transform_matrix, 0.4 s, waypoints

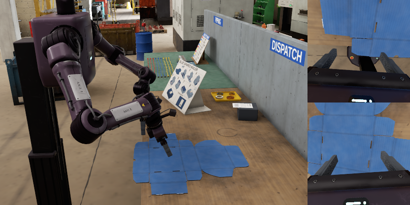R 430 -78 118, 34 21 -92, 19 -97 -15, 110. L 331 179 86, 0 -9 -100, -1 -100 9, 110. Base. Camera 370 -1314 759, 1 94 -34, 100 -3 -4
right matrix: 0.922 0.192 0.337 0.430 0.125 -0.969 0.212 -0.078 0.367 -0.153 -0.918 0.118; gripper: 0.110
left matrix: 1.000 -0.006 -0.002 0.331 -0.007 -0.996 -0.089 0.179 -0.001 0.089 -0.996 0.086; gripper: 0.110
base: 0.000 0.000 0.000

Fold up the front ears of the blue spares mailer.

right matrix: 1.000 0.001 0.001 0.332 0.001 -0.996 0.085 -0.174 0.001 -0.085 -0.996 0.086
left matrix: 1.000 -0.006 -0.002 0.331 -0.007 -0.996 -0.089 0.179 -0.001 0.089 -0.996 0.087
